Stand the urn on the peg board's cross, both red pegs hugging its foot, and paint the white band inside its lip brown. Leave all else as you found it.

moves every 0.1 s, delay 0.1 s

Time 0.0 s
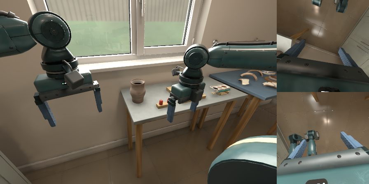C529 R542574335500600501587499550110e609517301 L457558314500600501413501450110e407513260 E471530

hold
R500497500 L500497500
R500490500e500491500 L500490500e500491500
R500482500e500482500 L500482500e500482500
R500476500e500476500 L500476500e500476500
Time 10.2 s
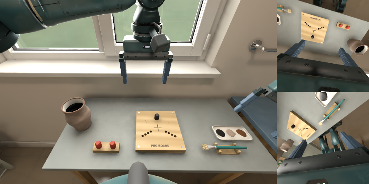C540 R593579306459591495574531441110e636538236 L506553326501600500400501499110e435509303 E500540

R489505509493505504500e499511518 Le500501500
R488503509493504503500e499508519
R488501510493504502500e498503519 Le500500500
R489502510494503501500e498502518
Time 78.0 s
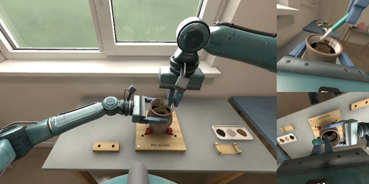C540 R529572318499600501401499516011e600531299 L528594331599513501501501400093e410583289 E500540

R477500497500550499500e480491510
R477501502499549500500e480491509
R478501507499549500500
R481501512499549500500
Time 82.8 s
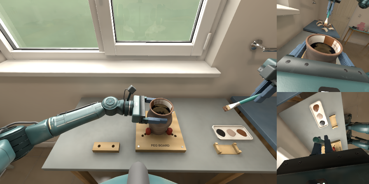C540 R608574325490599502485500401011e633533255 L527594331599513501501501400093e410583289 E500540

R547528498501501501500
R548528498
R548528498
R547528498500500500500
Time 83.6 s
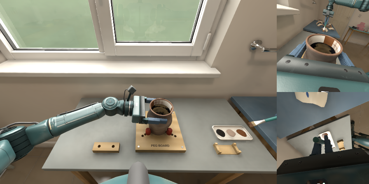C540 R646599324487599502483500401011e635539250 L527594331599513501501501400093e410583289 E500540

R507525499e499502504
R501515500
hold
hold
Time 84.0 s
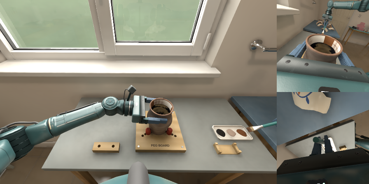C540 R649607324487599502483500401011e634539252 L527594331599513501501501400093e410583289 E500540

R500499500
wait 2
R499501500
R497502500
R495503500
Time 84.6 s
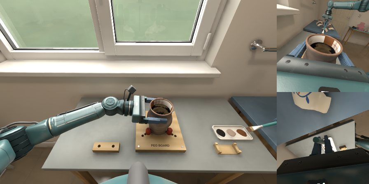C540 R649607324487599502483500401011e634539252 L527594331599513501501501400093e410583289 E500540

R495503500
R495503500
R497504500
R499505500
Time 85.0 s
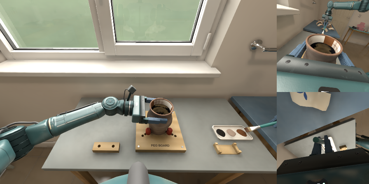C540 R646608324488599502483500401011e635540251 L527594331599513501501501400093e410583289 E500540

R500506500
R500506500
R500505500
R500504500
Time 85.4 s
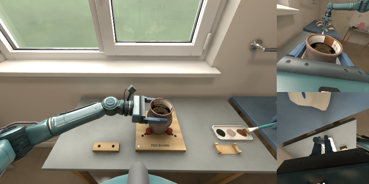C540 R646610324488599502483500401011e634540252 L527594331599513501501501400093e410583289 E500540

R500503500
R500503500
R500503500
R500503500
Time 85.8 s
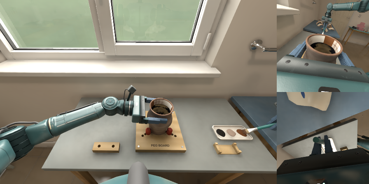C540 R646612324487599502483500401011e634540252 L527594331599513501501501400093e410583289 E500540

R500503500
R500500500 L500500500
hold
hold
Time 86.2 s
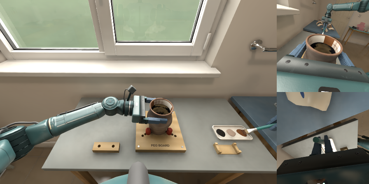C540 R646613324487599502483500401011e634540252 L527594331599513501501501400093e410583289 E500540

hold
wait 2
R500483501500499500500
R499464501
R491452502500498499500
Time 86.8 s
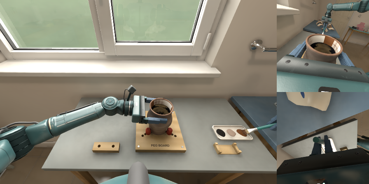C540 R646610324487599502484500401011e634540252 L527594331599513501501501400093e410583289 E500540

R482451502500497498500
R469457503500497498500
R458465503500497499500
R451471503499497500500
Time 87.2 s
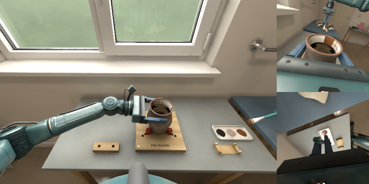C540 R641593325489599502487501401011e635538249 L527594331599513501501501400093e410583289 E500540

R449472504499498500500
R448473504500498499500e497490510
R449473503500497499500e495485515
R449473503500497499500
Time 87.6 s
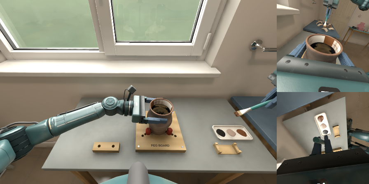C540 R618579326491600502490501400011e634535252 L527594331599513501501501400093e410583289 E500540

R449473503499497500500
R449474504499498500500
R449474504500498499500
R448477504500497499500
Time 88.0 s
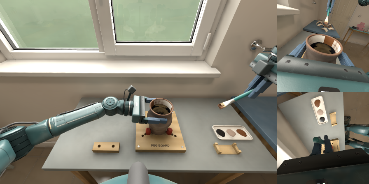C540 R599569327492600501494501400011e631529260 L527594331599513501501501400093e410583289 E500540

R447481504500496499500
R445487504500496499500e478478529
R445494503500496498500
R444500504500495498500
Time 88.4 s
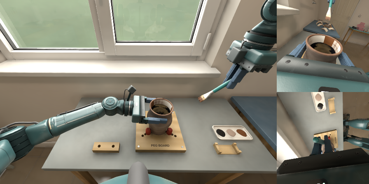C540 R577560329495600501499501400011e623521272 L527594331599513501501501400093e410583289 E500540

R444506504500495498500
R446509504500495499500
R449511504500495499500e467491528
R460509503500496499500
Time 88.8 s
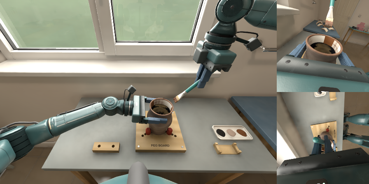C540 R550561330498600500507500400011e611515286 L527594331599513501501501400093e410583289 E500540

R473506502500497499500
R487503501
R496501501
hold
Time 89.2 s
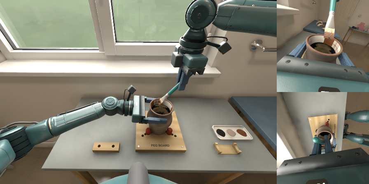C540 R537563331500600500511500401011e601513292 L527594331599513501501501400093e410583289 E500540

hold
hold
hold
R498504499500504500500
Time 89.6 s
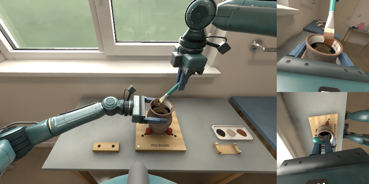C540 R537563332500600500511500401011e601513292 L527594331599513501501501400093e410583289 E500540

R495508497500508500500
R493512496500510500500
R493513496500510500500
R493515497500508500500
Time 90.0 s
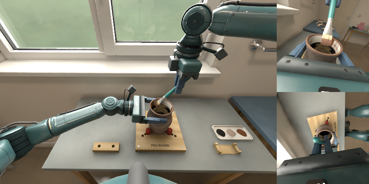C540 R535567330500600500500500400011e601514293 L527594331599513501501501400093e410583289 E500540

R494515498500505500500
R493510498
R493503496500500500500
R497500494500496500500
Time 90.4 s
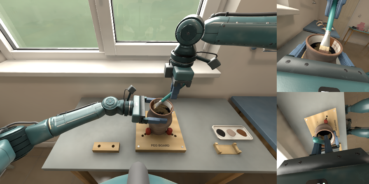C540 R532572329500600500494500400011e599515295 L527594331599513501501501400093e410583289 E500540

R502500492500491500500
R506500493499484501500
R508500498500478501500
R510500503499470500500e506503497
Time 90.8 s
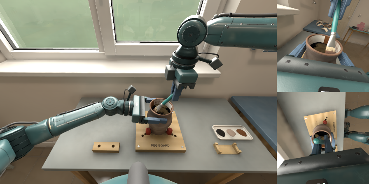C540 R534572327500600501510501400011e601516294 L527594331599513501501501400093e410583289 E500540

R510500508499464500500
R508500514499458500500
R504501519499453500500
R500501522500451500500e490506509
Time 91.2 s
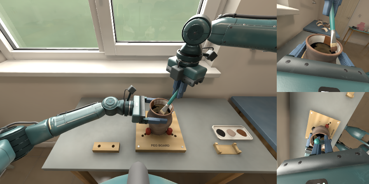C540 R537572332499600501560501420011e603518294 L527594331599513501501501400093e410583289 E500540

R496501522500451499500
R490500521500451499500
R484500520500450499500
R481500516500450499500e477503514
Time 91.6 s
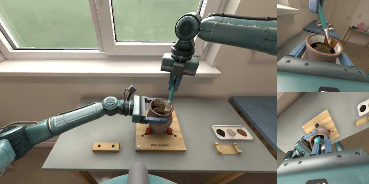C540 R534572341499600500597501477011e598521298 L527594331599513501501500400093e410583289 E500540

R479500512501450499500e477500512
R477501506501450499500
R476501503501451499500
R477500499500451499500
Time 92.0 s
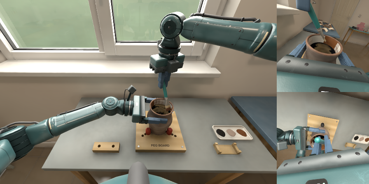C540 R526572344499600500592501539011e589523303 L527594331599513501501500400093e410583289 E500540

R478500495501451499500e484501506
R480500491501451500500e488500504
R482500488501451500500e489501504
R484500485501451500500e492502503
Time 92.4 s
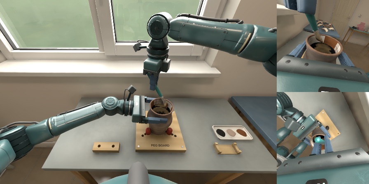C540 R515572341499600499537501593011e582524306 L527594331599513501501500400093e410583289 E500540

R487500482502451500500
R490500479502450500500
R494500478502450500500
R498499478501451501500e505502499
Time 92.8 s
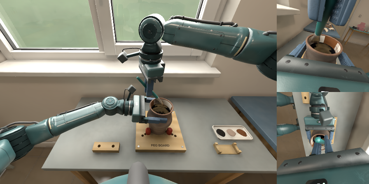C540 R510572333500600499468501595011e580525307 L527594331599513501501501400093e410583289 E500540

R502499478501450501500e510500497
R506499478501451501500
R510500479501451501500
R513500481501450501500
